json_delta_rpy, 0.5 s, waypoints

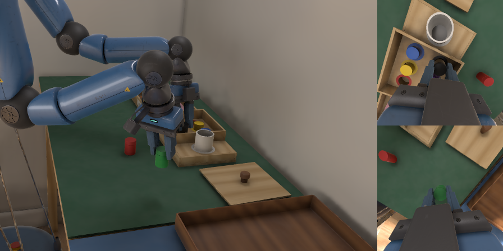R 441 -335 111, 22 22 -95, 72 -70 1, 31. L 579 -96 65, 8 -23 -97, -95 -31 -1, 31. Base. Camera 156 -1178 563, 35 85 -39, 94 -33 11

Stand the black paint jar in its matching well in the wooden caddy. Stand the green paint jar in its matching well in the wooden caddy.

{"right": {"position": {"x": -0.3, "y": -0.1, "z": 0.4}, "grip": 0.29}, "left": {"position": {"x": -0.2, "y": -0.3, "z": -2.9}, "grip": 0.29}, "base": {"forward": -0.1, "left": 0.1, "turn_left": 0.0}}
